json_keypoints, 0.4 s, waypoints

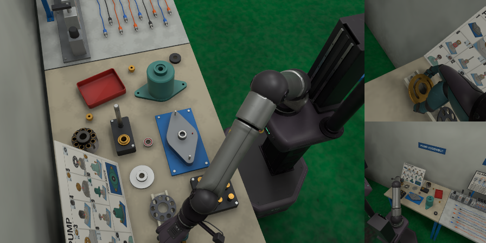R 613 392 878, 1 0 -100, 92 39 1, 81, tips 15 -1 125, 24 96 126, 6 96 126, -9 41 57, -21 41 52. Base. Camera 686 576 2022, -17 -46 -87, -96 28 4
{"arm": {"points": [611.7, 392.1, 997.7, 565.9, 372.2, 877.3, 659.2, 412.0, 878.0], "thumb": [15.3, -0.9, 124.6], "index": [24.1, 95.5, 125.5], "middle": [5.8, 95.6, 125.5], "ring": [-9.5, 41.2, 57.2], "little": [-21.3, 40.8, 52.3]}, "base": [0.0, 0.0, 0.000]}

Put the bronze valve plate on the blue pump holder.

{"arm": {"points": [601.5, 353.2, 1037.7, 561.6, 336.6, 917.6, 641.3, 370.6, 917.7], "thumb": [16.1, 22.8, 124.7], "index": [23.0, 83.1, 126.6], "middle": [5.9, 84.2, 125.3], "ring": [-9.5, 41.4, 56.8], "little": [-21.0, 40.8, 52.3]}, "base": [0.2, 0.5, 0.000]}
